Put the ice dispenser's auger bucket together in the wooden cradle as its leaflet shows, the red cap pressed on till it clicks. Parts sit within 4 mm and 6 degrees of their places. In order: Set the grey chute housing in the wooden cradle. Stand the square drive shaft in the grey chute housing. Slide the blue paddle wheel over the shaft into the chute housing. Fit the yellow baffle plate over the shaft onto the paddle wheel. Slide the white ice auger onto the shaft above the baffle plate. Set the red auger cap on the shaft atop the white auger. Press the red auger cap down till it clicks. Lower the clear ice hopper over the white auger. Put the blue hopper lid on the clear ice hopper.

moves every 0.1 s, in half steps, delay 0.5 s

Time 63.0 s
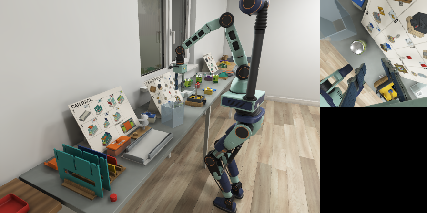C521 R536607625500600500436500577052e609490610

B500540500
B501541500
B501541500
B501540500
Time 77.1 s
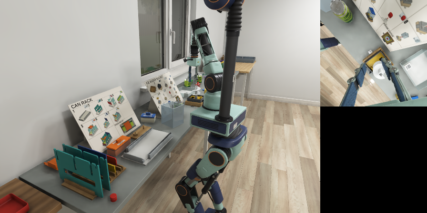C521 R564599655499600501437499578052e558497573

R429502415
R431502415
R430502413
R430504411
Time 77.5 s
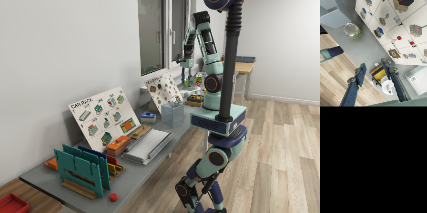C521 R548600636499600501437499578052e558490558

R432504412
R432506412
R432508412
R434508410
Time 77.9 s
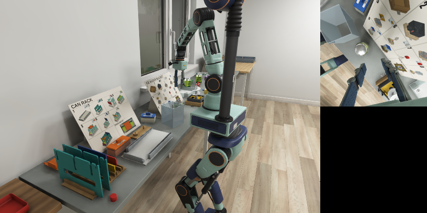C521 R535600620499600501437499578052e560487549

R435508407
R437510407
R440512409
R440514409
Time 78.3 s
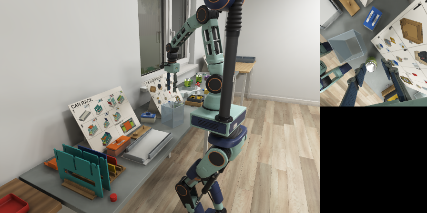C521 R519601601499600501437499578052e564485541

R441516406498498500500
R443516404
R445518405
R447520403e466508477
